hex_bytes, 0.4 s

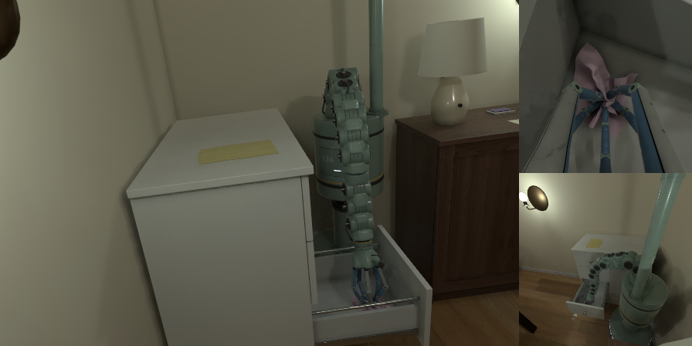R 281 898 1013, 3 94 -33, -85 20 49, 4, tips 0 -8 189, 9 -3 189, 5 7 189, -5 8 189, -9 -3 189. Camera 910, -4 35 94, 99 12 0

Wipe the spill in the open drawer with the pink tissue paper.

8D788C831800800800EAF800800800800800800800800800800800800800800800
